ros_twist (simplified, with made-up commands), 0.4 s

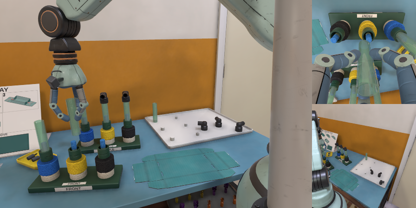R 427 374 223, 2 1 -100, 86 50 2, 19, tips 0 -14 146, 16 9 146, -17 10 146. Base. Camera -154 449 406, 82 -50 -28, -53 -85 -3

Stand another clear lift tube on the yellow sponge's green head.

twist: {linear: {x: 0.004, y: 0.018, z: -0.035}, angular: {x: 0.00, y: 0.00, z: 0.00}}
gripper: {position: 0.004}
thumb: {thumb_x: 0.000, thumb_y: 0.000, thumb_z: 0.000}
index: {index_x: 0.000, index_y: 0.000, index_z: 0.000}
middle: {middle_x: 0.004, middle_y: 0.004, middle_z: 0.001}
cmd_vel: {linear: {x: 0.000, y: 0.000}, angular: {z: 0.000}}
